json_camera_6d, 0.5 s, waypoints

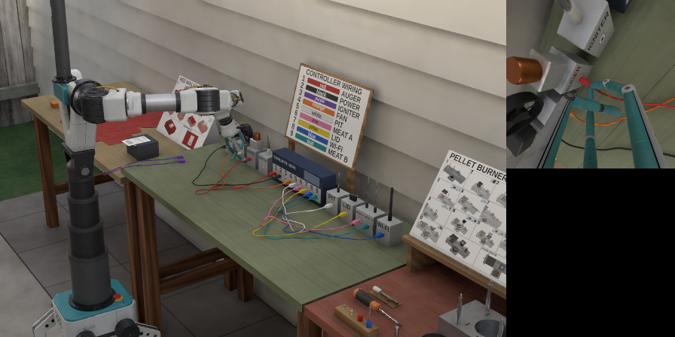R -37 -42 3325, 36 74 57, -75 59 -30, 30, tips 0 53 154, 6 1 198, -5 2 198. Base. Camera 1330, 0 -92 -40
{"arm": {"position": [-0.037, -0.042, 3.325], "rotation": [0.557, 0.320, -0.766, -0.750, 0.590, -0.299], "gripper": 0.030, "thumb": [0.000, 0.053, 0.154], "index": [0.006, 0.001, 0.198], "middle": [-0.005, 0.002, 0.198]}, "base": [0.000, 0.000, 0.000]}

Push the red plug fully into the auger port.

{"arm": {"position": [-0.027, -0.046, 3.330], "rotation": [0.557, 0.322, -0.766, -0.749, 0.592, -0.296], "gripper": 0.027, "thumb": [0.000, 0.053, 0.154], "index": [-0.004, -0.002, 0.196], "middle": [0.003, -0.002, 0.197]}, "base": [0.000, 0.000, 0.000]}
